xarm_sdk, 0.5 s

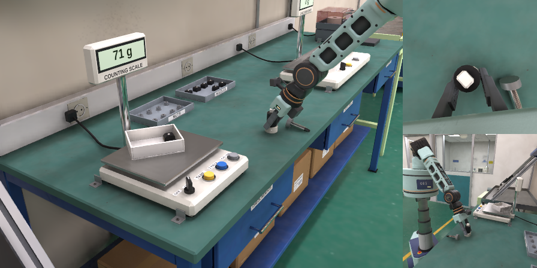R 796 65 18, 48 21 -85, 39 -92 0, 34. Camera -171 670 528, 84 -33 -43, -37 -93 -2
arm.set_servo_cartesian([796.2, 64.9, 18.0, -179.8, -31.8, 22.7])
arm.set_gripper_position(363)

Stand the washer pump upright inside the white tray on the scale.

arm.set_servo_cartesian([796.1, 63.6, 97.1, -179.8, -31.8, 22.7])
arm.set_gripper_position(332)
